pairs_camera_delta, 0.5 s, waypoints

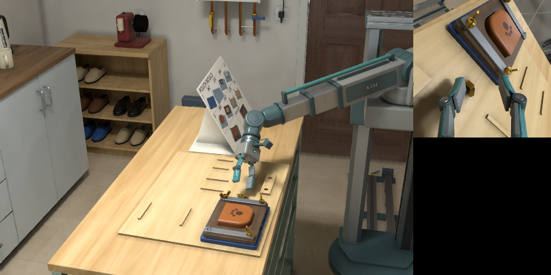R 121 148 1843, -19 87 -45, -72 -43 -54, 51. Base. Camera 996, -2 -90 -43

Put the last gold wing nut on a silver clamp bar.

position x=+1 y=+0 z=+2 rotation rx=-14.1 ry=+39.0 rz=-21.1 | base forward=+0 left=+0 turn_left=+0.0
